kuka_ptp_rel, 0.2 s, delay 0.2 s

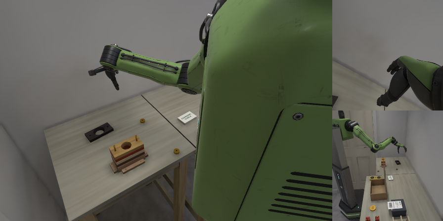R joints 14 45 89 -78 51, 511 -560 233, 1 -26 -96, 56 -80 22, 79, tips 15 0 125, 21 94 126, 4 94 125, -12 94 122. Torso joints 892. Base. Camera 135 179 686, 15 -77 -62, -98 -18 -2

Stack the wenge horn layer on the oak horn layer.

PTP_REL {A1 2.13, A2 -4.40, A3 -6.27, A4 5.22, A5 -3.31}
GRIP(79.5)
